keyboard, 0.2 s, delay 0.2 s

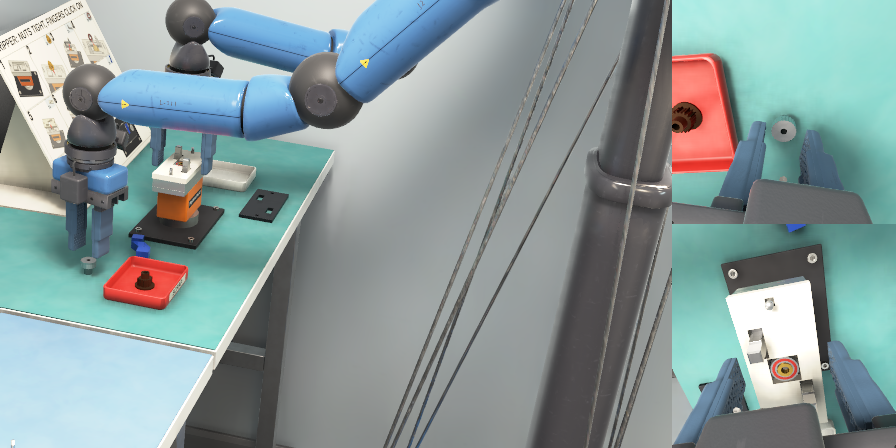R -178 570 1516, 0 100 0, -98 0 18, 70. L -279 634 1313, 0 100 0, -91 0 42, 30. Base. Camera 1541, 5 39 92, 99 -12 0

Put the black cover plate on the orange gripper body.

R> d4 r12 w3
